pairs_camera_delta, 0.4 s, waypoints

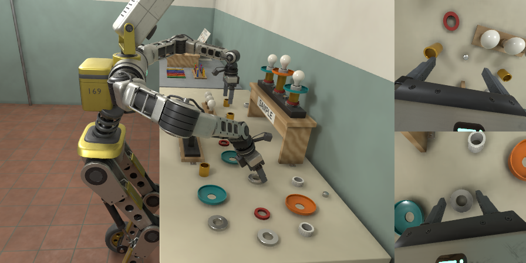R 218 150 1085, 42 72 55, 37 42 -83, 71. L 156 -174 1540, -7 90 43, -12 -43 89, 110. Base. Camera 618, 7 -90 -43

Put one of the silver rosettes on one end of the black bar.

R: position x=-1 y=+13 z=+6 rotation rx=+0.0 ry=-0.2 rz=+0.4 | L: position x=+0 y=+0 z=+0 | base forward=+0 left=+0 turn_left=+0.0
